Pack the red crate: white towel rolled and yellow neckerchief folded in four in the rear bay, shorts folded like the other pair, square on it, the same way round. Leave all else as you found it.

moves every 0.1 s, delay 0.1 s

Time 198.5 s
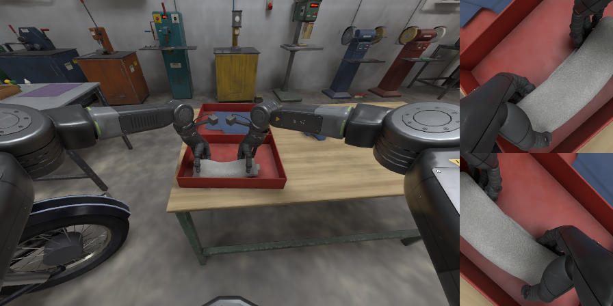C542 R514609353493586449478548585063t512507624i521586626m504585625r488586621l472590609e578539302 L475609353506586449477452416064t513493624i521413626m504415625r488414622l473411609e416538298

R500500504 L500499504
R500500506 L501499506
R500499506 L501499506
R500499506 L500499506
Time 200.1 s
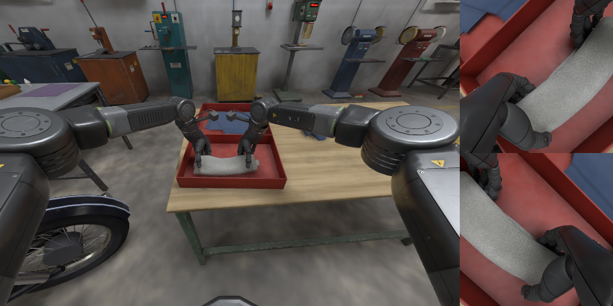C542 R514608358493586449478548585064t512507624i521586626m504586625r488586621l472590609e575541303 L475608359506586449477451416064t513493624i521413626m504414625r488413622l473411609e420541300

hold
hold
Rt500503500
Rt502514500
hold
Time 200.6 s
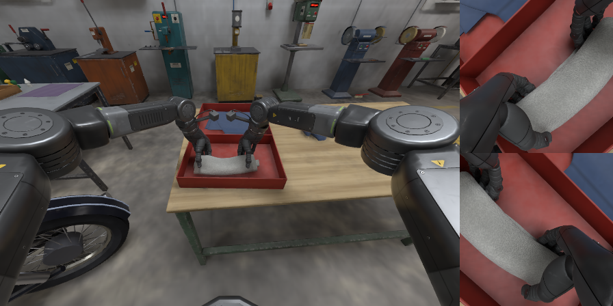C542 R514608358493586449478548585063t512508624i521586626m504586625r488586621l472590609e575541303 L475608359506586449477452416064t513493624i521413626m504414625r488414622l473411609e420541300

hold
hold
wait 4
Lt502486500
hold
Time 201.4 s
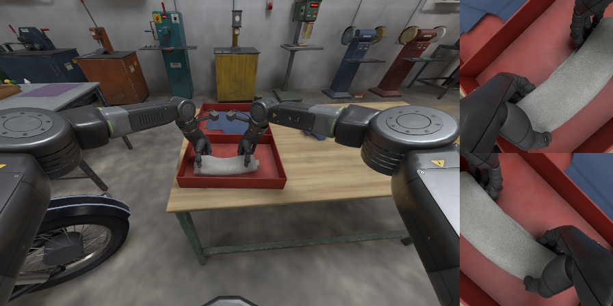C542 R514608358493586449478548585050t514521624i521586626m504586625r488586621l472590609e575541303 L475608359506586449477452416064t513493624i521413626m504414625r488414622l473411609e420541300

hold
hold
hold
hold
hold
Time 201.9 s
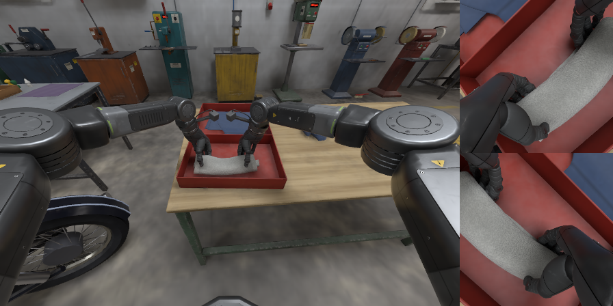C542 R514608358493586449478548585050t514521624i521586626m504586625r488586621l472590609e575541303 L475608359506586449477452416051t515479624i521413626m504414625r488414622l473411609e420541300

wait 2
R500499492501500500500 L500499492501500500500
R500499485503500500500e510490496 L500499486503500499500
R500499480504500500500 L500499482504500499500
R500499480503500500500 L500499481503500500500e487491493
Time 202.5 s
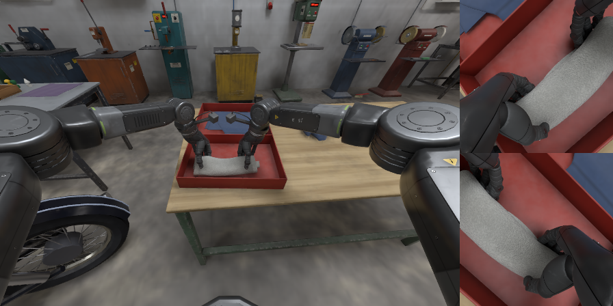C542 R514608356493587451478547586050t514521624i521586626m504586625r488587621l472590609e577539302 L475608356506587451477453415051t515479624i521413626m504414625r488413622l473411609e418539298

R500499483503500500500 L500499484503500500500e491492495
R500499487 L500499488e493493495
R500499488502500500500 L500498489502500500500
R500499488502500500500 L500499489502500500500
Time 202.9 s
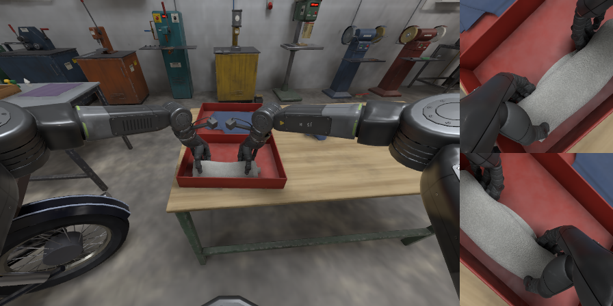C542 R514608349493589455479543588050t514521624i521586626m504586625r488587621l472590609e582535300 L475608350507589455477457413051t515479624i521413626m504414625r487413622l473411609e412535296

R500498487503500500500 L500499489503500500500
R500498488 L500499489
R500499492501500500500
L500499497501500500500
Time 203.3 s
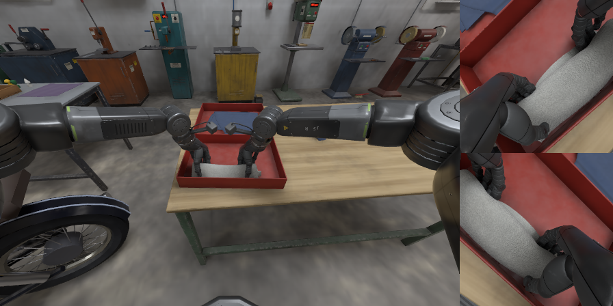C542 R514608345493590458479540589050t514521624i521586626m504586625r488587621l472590609e585532298 L475608346506590457477460411051t515479624i521413626m504414625r487413622l473411609e410533294

R500499499
R500499499
hold
Ri500503501m500515500r500511500l501511495
Ri501518497m500518499r499518498l500509496
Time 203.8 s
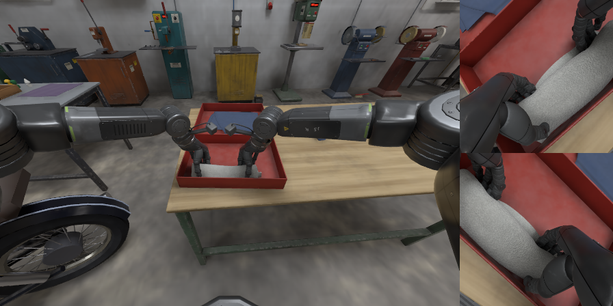C542 R514608344493590458479540589050t514521624i521586626m504586625r488587621l472590609e585532298 L475609346506591458477461411051t515479624i521413626m504414625r487413622l473411609e409533293

Ri501518497m500518499r499517497l499508496
Ri501515497m500516498r499513498l498507496 L500499499
R500501499500500500500i500508498m500513498r500509499
Ri500507498m500511499r500507499l499507497
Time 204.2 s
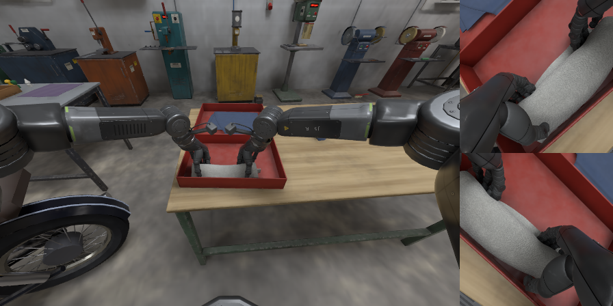C542 R514608345493591458478539589068t514521624i522606623m504603624r487606620l472597606e585532298 L475608347506591458477461411051t515479624i521413626m504414625r487413622l473411609e409533294

Ri500507497m500509499r499507498l499507496
R501503499i500506498m499508499r499507498l498508495
Ri500505498m499508499r499506499l498507496
hold
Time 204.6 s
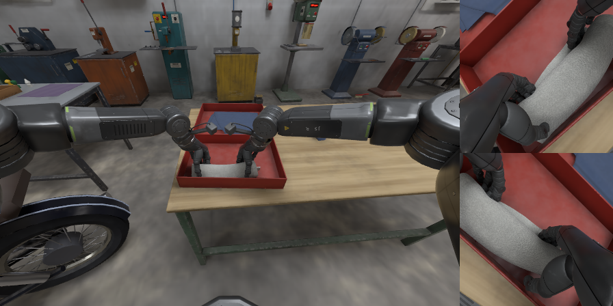C542 R514607345493591459478538590076t514521624i522615620m505610624r487614618l471606601e585532298 L475609347506591458477461411051t515479624i521413626m504414625r487413622l473411609e409533294

Rm500507500
Rm500507499
Rm500508499
Li500491500m500492500r500492500l500492497
Li500489499m500482499r500485499l500490496
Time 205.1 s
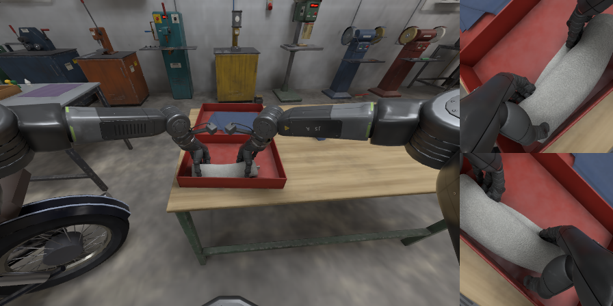C542 R514607345492591460478538590079t514521624i522618619m505612624r487617618l470609599e585532298 L475609347506591458477461411051t515479624i521413626m504413625r487412622l473411609e409533294

Rm499508499 Li501483497m500482499r499482497l499491496
Li501485497m500482498r499485497l498492496
Li501489497m500486498r499489498l498492496
Li501491497m500488499r500492499l498493496
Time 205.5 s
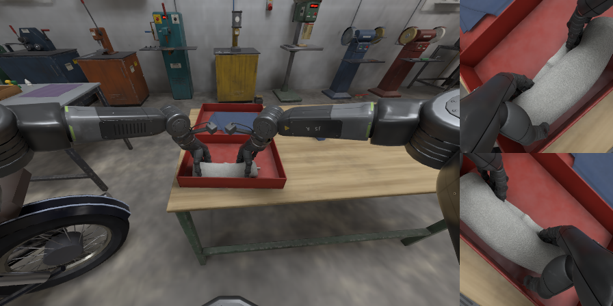C542 R514607345492591460478538590079t514521624i522618619m505614625r486618618l470609599e585532298 L475608347507591459477461411071t515479624i522392623m504395624r487393620l471399604e409533294

Li500492496r500493499l498492495
Lm500491499r499493498
Li500498499m499491499r499494498
Lr499496499
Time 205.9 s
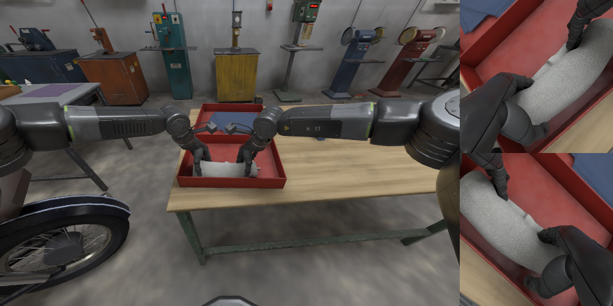C542 R514607346492591460478538590079t514521624i522618619m505613625r486618618l470609599e585532299 L475608347507591460477462410076t515479624i522386621m505390624r487386619l469390599e409533294

Lm499491499
hold
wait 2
R501502500498500500500 L499502500
R501499501499500499500 L499499501499500500500
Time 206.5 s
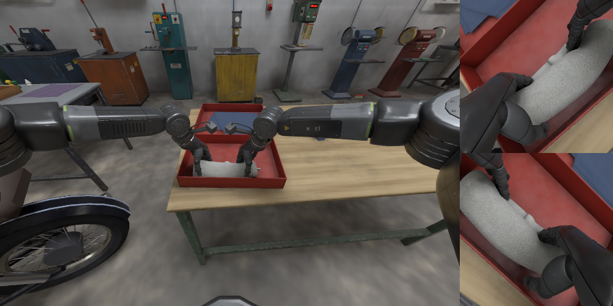C542 R514607346492591460478537590079t514521624i522618619m505614625r486618618l470609599e585532299 L475607347507591460477462410079t515479624i522383619m505387625r486382618l469390598e409533294

R501497502500500499500 L499496501501500500500
R501493502501500500500 L500492501
R503481503502500500500m500502499 L499481502502500501500
R505469506503500500500 L499469504503500500500
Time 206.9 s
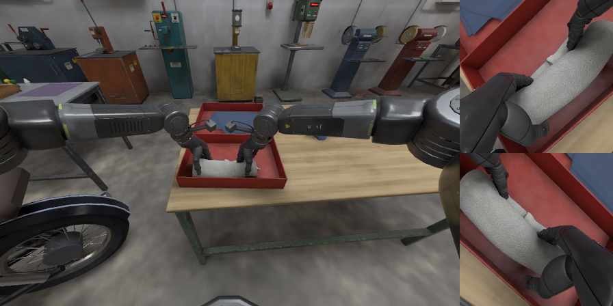C542 R514605346493592461479536591082t514521624i522618619m504620623r486618618l470609599e585531297 L475605347507592461477463410082t515479624i522383619m504381623r486382618l469390598e408532292

R506463508504500500500e501485494 L498463506504500500500e501485495
R506464508503500500500e501485494 L497464507503500500500e502487495
R506465508503500500500 L497465507503500500500e502486495
R506468508503500500500 L497467507503500500500
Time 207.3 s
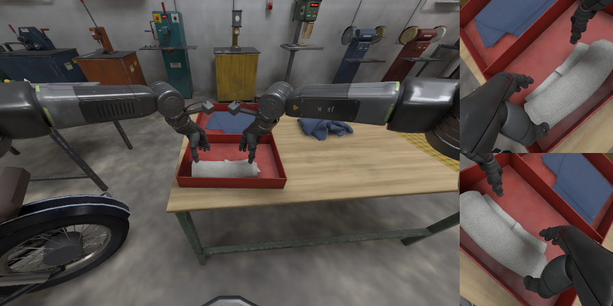C542 R517591350493594466479532592083t514521624i522618619m504620623r486618618l470609599e587525295 L474591351507594466477468408082t515479624i522383619m504381623r486382618l469390598e408526290

R504478505 L499478504
R501491501 L500491500
hold
hold
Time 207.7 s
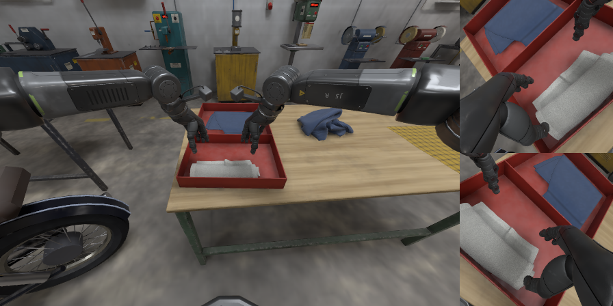C542 R518584352493594468479530593083t514521624i522618619m504620623r486618618l470609599e587522293 L473584352507594468477470407082t515479624i522383619m504381623r486382618l469390598e408523289

hold
L500499499
hold
R502499499t501497500i499491504m500485502r501487504l502495503
R519501499501501505500i499481506m500479502r501481504l503490506
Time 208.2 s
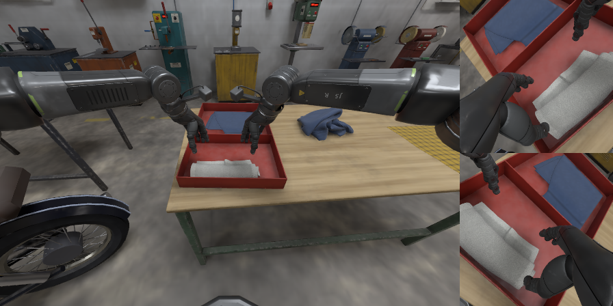C542 R518584352493594468479530593083t514521624i522618619m504620623r486618618l470609599e587522293 L473584352507594468477470407082t515479624i522383619m504381623r486382618l469390598e408523289

R541502499502502511500i499479505m500479501r501480502l502489506
R557504500503504516500i500482502m500487500r500487500l501490505
R560504500503504517500i500486500m500488500r500489500l500490504e556527470
R559504500503504517500i500487500m500487500r500487500l500491503e550528468
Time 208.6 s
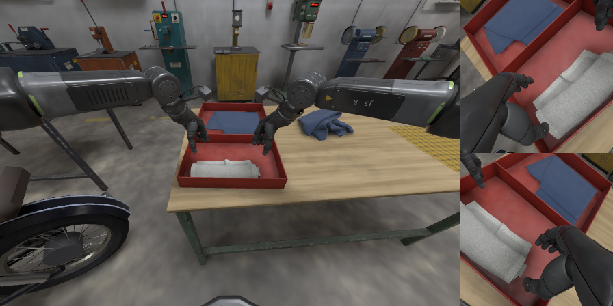C542 R528585352483594470478526594063t515518624i521596625m504597625r487597622l472598606e602527287 L473584352507594468477470408082t515479624i522383619m504381623r486382618l469390598e409523289

R556504499503504516500i500487500m500488500r500488500l500489501e543528467
R548508499502504516500i500494500m500488500r500488500l500488500e534529471
R538515498502503516500i500495500m500496500r500495500l500497500e526530476
R531519499502502516500i500497500m500496500r500496500l500497500
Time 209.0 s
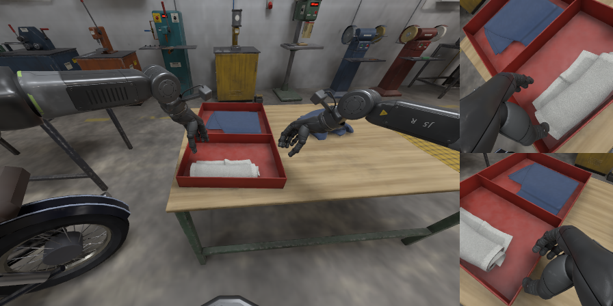C542 R552587352457587476478516596046t515518624i521578625m504580625r487580622l473581609e620538274 L473584352507594468477470408082t515479624i522383619m504381623r486382618l469390598e408523289

R529520498502502516500t500504499i500497500m499500500
R524517499502502513500t500499500i500499500r500499500l500501500
R515511499502501509500t500502500i500498500m500499500r500499500l500499500
R510507499501500507500t500510499i500494500m501497500e504527494
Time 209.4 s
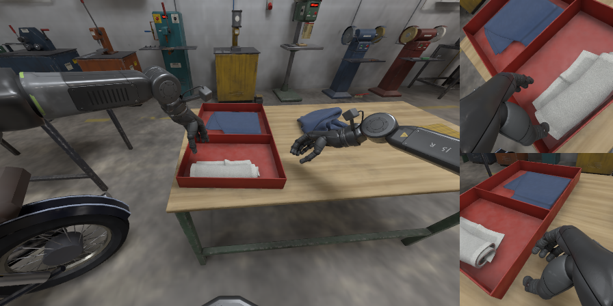C542 R562594353441578479478510597041t515520624i521575625m504577625r487576622l473578609e627550266 L473584352507594468477470408082t515479624i522383619m504381623r486382618l469390598e408523289

R509507499501500507500t500499500i500500501m500498500e503539494
R512508498500501506500i500502500e502542492
R508504498e500527495
R504500499
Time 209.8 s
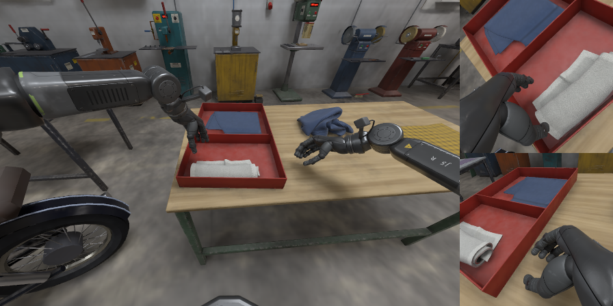C542 R567598353433571481478506597037t515522624i521573626m504575625r487576622l472578609e628562263 L473584352507594468477470408082t515479624i522383619m504381623r486382618l469390598e408523289

hold
hold
hold
R499499499
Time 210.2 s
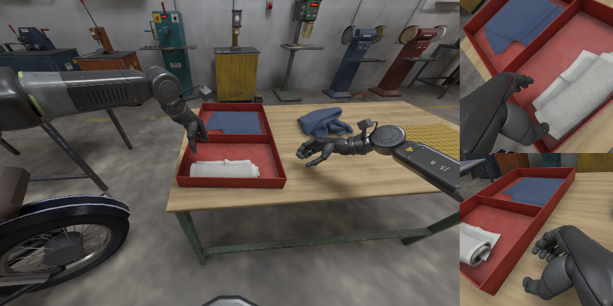C542 R569598352431570481479506598042t515518624i521575625m504575625r487576622l472578609e628565263 L473584352507594468477470408082t515479624i522383619m504381623r486382618l469390598e408523289

hold
R498499499
hold
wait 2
R488489498499499494500t500502500i500498500m500498500r500497500l500498500 L499500498t500497500i499514506m500516502r501514504l503508505
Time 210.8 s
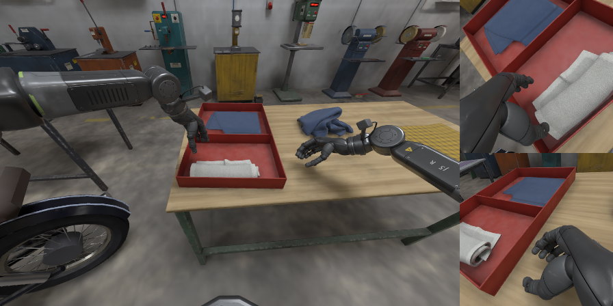C542 R568599352431570481479506598042t515518624i521575625m504575625r487576622l472578609e628565263 L473584352506594468477470408082t515479624i522383619m504381623r486382618l469390598e408523289

R476480497498498488500t500504500i500496500m500496500r500495500l500496500 L500501497499500500500t500495500i499516506m500518502r501516504l503509506
R470474496497498484500t500504500i500496500r500495500l500496500 L499501496498500500500t500495500
R471477496496498484500t500504500i500496500m500496500r500495500l500496500 L499501496t500495500i500506501m500506500r501506500
R471476496496498484500t500503500i500496500m500496500r500495500l500495500 L500501496499500500500t500495500i500506500m500505500r500505500l501504502
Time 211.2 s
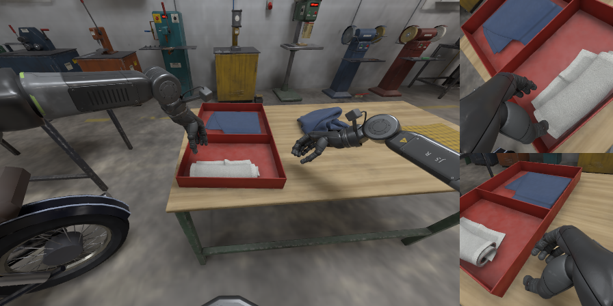C542 R562593352441578477478511597035t515522624i521571625m504572625r487571622l472574609e626561267 L473585352506594466477468408062t515475624i521398625m504398625r487397622l472398604e408523289

R471478496496498484500t500503500i500496500m500496500r500495500l500495500 L501502496498500500500t500495500i500505500m500505500r500505500l500504502
R471486495497498487500t500503500i500496500m500496500r500495500l500495500 L500503495i500505500m500506500r500506500l500504502
R470497495497498490500t500503500i500496500m500496500r500495500l500495500 L500504494498500500500t500499500i500505500m500505500r500505500l500504502
R470503495496497492500t499503500i500496500m500496500r500495500l500494500 L500505493498500500500i500505500m500505500r500505500l500504502
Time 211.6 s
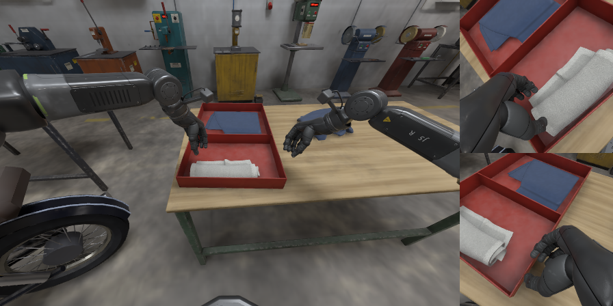C542 R551586350459587472479521595026t516525624i521566625m504567625r487565622l472568609e620554276 L474586350506593464477466409050t515469624i521405625m504404625r487404621l472403606e408524290

R470504495496497492500t499504500i500496500m500496500r500495500l500494500 L500505493498500500500i500505500m500505500r500506500l500504502
R470504496497497493500t500504500i500496500m500496500r500495500l500494500e479491520 L500505494498500500500i500505500m500505500r500505500l500504501
R471504495497497493500t500504500i500495500m500496500r500495500l500494500 L500505494498500500500t500505500i500505500m500505500r500505500l500505501
R471503495497497493500t500504500i500495500m500496500r500495500l500494500 L500505493498500500500i500505500m500505500r500505500l500504500
